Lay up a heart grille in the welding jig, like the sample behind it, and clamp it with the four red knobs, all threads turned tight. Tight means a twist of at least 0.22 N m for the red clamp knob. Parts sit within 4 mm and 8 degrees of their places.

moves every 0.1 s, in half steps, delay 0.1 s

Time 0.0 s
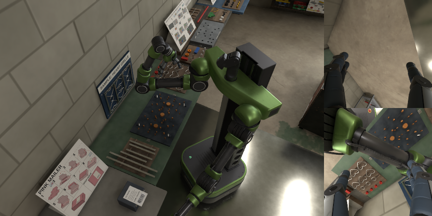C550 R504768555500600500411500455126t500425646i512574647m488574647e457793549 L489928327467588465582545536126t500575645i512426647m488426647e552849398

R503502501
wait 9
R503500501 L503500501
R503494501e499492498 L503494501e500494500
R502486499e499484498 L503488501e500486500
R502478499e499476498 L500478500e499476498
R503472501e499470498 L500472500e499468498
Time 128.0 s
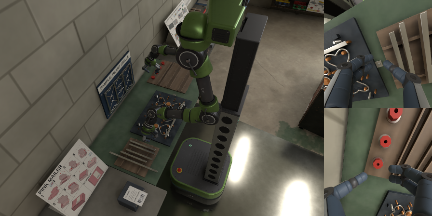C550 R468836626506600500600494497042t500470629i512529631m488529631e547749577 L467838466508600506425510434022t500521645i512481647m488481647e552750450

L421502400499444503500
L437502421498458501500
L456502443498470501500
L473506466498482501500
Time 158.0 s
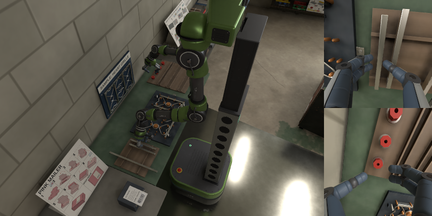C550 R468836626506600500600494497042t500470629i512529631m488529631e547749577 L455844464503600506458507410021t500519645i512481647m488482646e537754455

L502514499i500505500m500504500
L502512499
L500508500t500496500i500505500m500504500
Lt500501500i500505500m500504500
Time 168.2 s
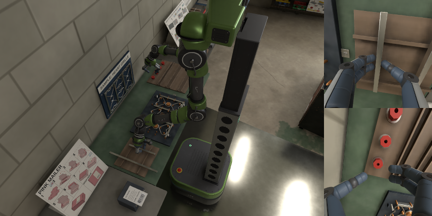C550 R468836626506600500600494497042t500470629i512529631m488529631e547749577 L453846455503600508460508409012t500516645i512486647m488485646e537754457

Lt500501500i500501500m500505500
Lt500496498i500504498m500503499
Lt500486494i500511495m500509496
Lt500477488i500517492m500515492
Lt500475487i500519491m500517491
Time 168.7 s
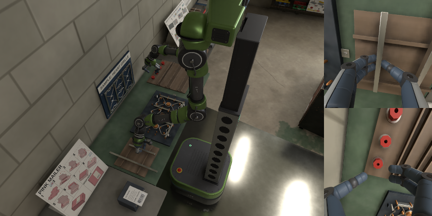C550 R468836626506600500600494497042t500470629i512529631m488529631e547749577 L454846455503600508460508409008t500514645i512489646m488489646e537754457

Lt500477488m500518492
Lm500518492
L502494499
L503484501
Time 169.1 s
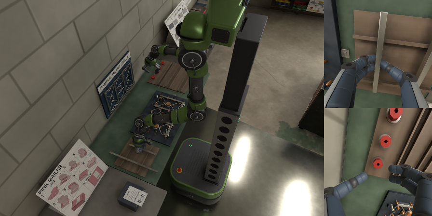C550 R468836626506600500600494497042t500470629i512529631m488529631e547749577 L454846455503600508460508409006t500512644i512489646m488489646e537754457

L506468508
L512458521
L523458545500502500500
L534468568
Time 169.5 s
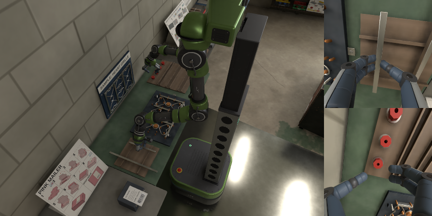C550 R468836626506600500600494497042t500470629i512529631m488529631e547749577 L455840457503600508460508409006t500512644i512489646m488489646e539753456

L546482595
L555492614502502499500
L556500617502504499500
L552504608
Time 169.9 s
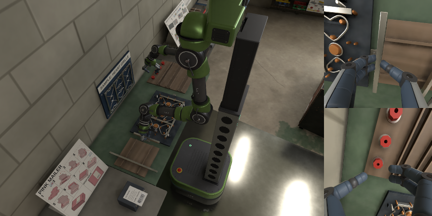C550 R468836626506600500600494497042t500470629i512529631m488529631e547749577 L463837474503600507459508409006t500512644i512489646m488489646e542753451

L542516586
L531528563
L519532535
L508528518
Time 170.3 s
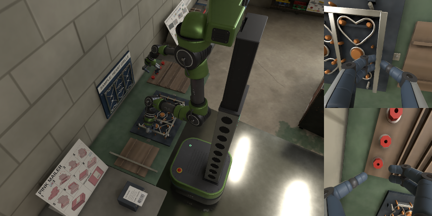C550 R468836626506600500600494497042t500470629i512529631m488529631e547749577 L469840488503600507458508410006t500512644i512489646m488489646e538753448

L503518505
hold
hold
hold
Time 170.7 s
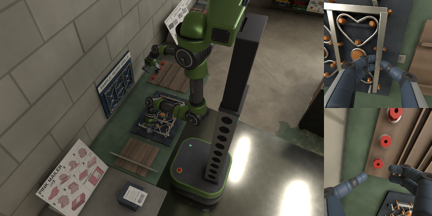C550 R468836626506600500600494497042t500470629i512529631m488529631e547749577 L470843489503600508458509410006t500512644i512489646m488489646e536753449

L498504501
L496506502
L496512502
L497516499
L497518499
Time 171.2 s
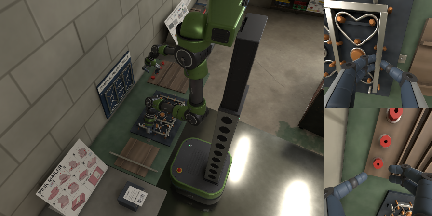C550 R468836626506600500600494497042t500470629i512529631m488529631e547749577 L469844490504600508458509410006t500512644i512489646m488489646e535753450

L500518500
L500514500t500479489i500520490m500519491
L502510499
L504506498
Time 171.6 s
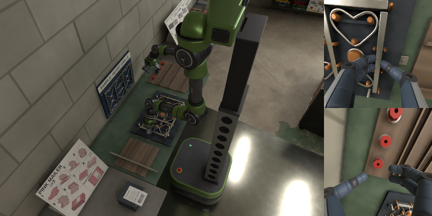C550 R468836626506600500600494497042t500470629i512529631m488529631e547749577 L469846490504600508458509410006t500512644i512489646m488489646e534754451

L507504497
L511502495
hold
L507500497
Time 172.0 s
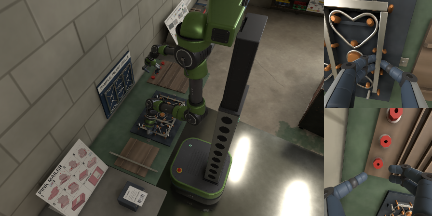C550 R468836626506600500600494497042t500470629i512529631m488529631e547749577 L470847489504600508458509410006t500512644i512489646m488489646e535754450

hold
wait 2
Rt500498503i500502502m500502502
Rt500488511i500511510m500511510
Rt500472517i500528516m500528516
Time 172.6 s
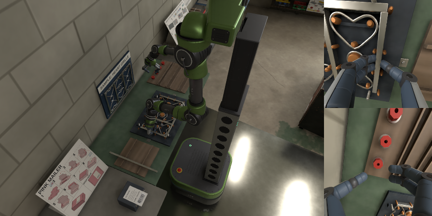C550 R468836626506600500600494497042t500470630i512529631m488529631e547749577 L470847489503600508458509410006t500512644i512489646m488489646e535753450

Rt500462514i500534514m500534514
Rt500468506i500529507m500529507
Rt500482500
Rt500492499i500510499m500510499
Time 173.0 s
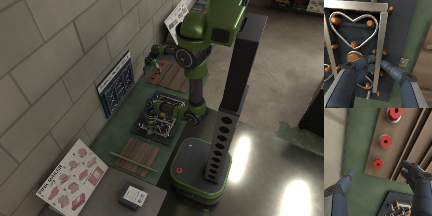C550 R468836626506600500600494497114t500433647i512564648m488564648e547749577 L470847489503600508458509410006t500512644i512489646m488489646e535753450

Rt500497499
hold
Rt500508500i500491500m500491500 L504502498t500489496i500510496m500510496
Rt500512500i500488500m500488500 L504504498t500499500i500501500m500501500
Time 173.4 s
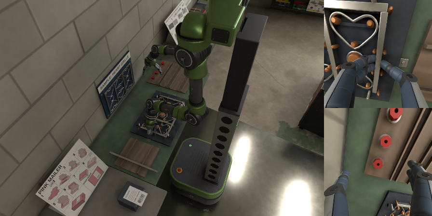C550 R468836626506600500600494497126t500425645i512574647m488574647e547749577 L470847489503600508458509410006t500512644i512489646m488489646e535753450

Rt500512500i500489500m500489500 Lt500501500i500499500m500499500
Rt500511499i500490499m500490499 Lt500503500i500497500m500497500
Rt500511499i500490499m500490499 Lt500503500i500497500m500497500
Rt500511500i500489500m500489500 Lt500503500
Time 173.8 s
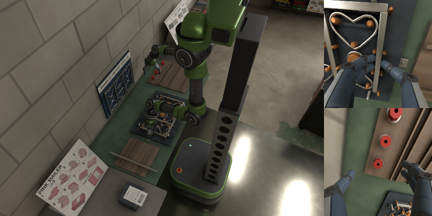C550 R468836626506600500600494497101t500440646i512558647m488558647e547749577 L470847489503600508458508410010t500514644i512487647m488486646e535753450

Rt500512500i500488500m500488500 Lt500503500
Rt500513500i500488500m500488500
Rt500512500i500488500m500488500 Lt500503500
Rt500512500i500488500m500488500 Lt500503501
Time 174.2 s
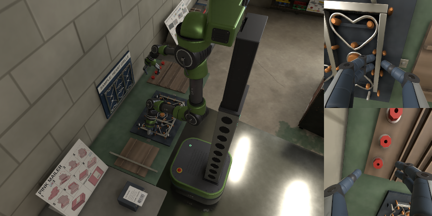C550 R468836626506600500600494497072t500455645i512544647m488544647e547749577 L471847489503600508458508410013t500516644i512485647m488485647e535753450

Rt500512500i500488500m500488500
Rt500502500i500498500m500498500 Li500500499
Rt500509498i500493499m500493499
Rt500502500i500499500m500499500
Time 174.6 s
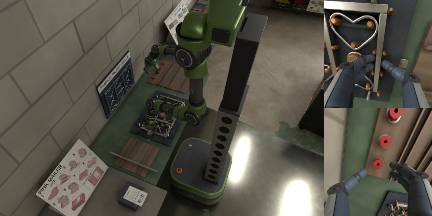C550 R468836626506600500600494497052t500465645i512534647m488534647e547749577 L471847489503600508458508410014t500516644i512485646m488485647e535753450

Rt500509499i500492499m500492499
Rt500501501i500497500m500497500
Rt500506499i500495499m500495499
Rt500498501i500500501m500500501
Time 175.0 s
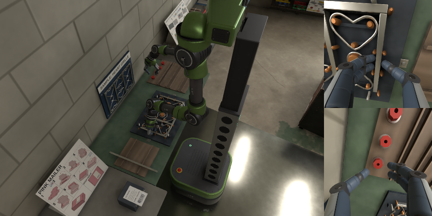C550 R468836626506600500600494497038t500473645i512528646m488528646e547749577 L471847489504600508458508410014t500516644i512485646m488485647e535753450

hold
L499502498
Rt500499500 L499496498t500502501
L500488500
L501476497501496502500t500503501i500496500m500497499
L499462494501490502500t500502501i500496501m500497500
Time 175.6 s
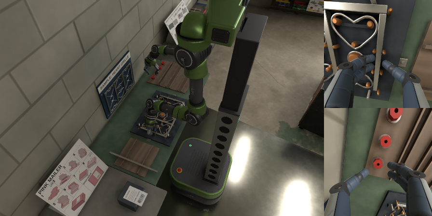C550 R468836626506600500600494497042t500470645i512529647m488529647e547749577 L470846489503600508458509410016t500518645i512485646m488485647e536753450

L496458482500476500500m500497500
L491466471500456500500
L484480455500434500500
L479492441500412500500
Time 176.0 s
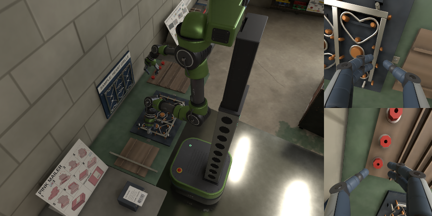C550 R468836626506600500600494497042t500470645i512529647m488529647e547749577 L469839486501600509475509404021t500520646i512481647m488482646e538753449

L475498432500396500500
L475500426500388500500
L474502424500386500500
L474502424499386498500
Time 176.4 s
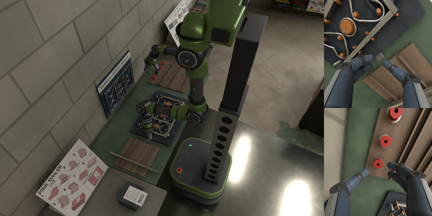C550 R468836626506600500600494497042t500470645i512529647m488529647e547749577 L465838474496600509536509407021t500520646i512481647m488481646e536754453

L474502424499386498500
L472502425499384498500
L473500422500384500500
L473500422500384500500
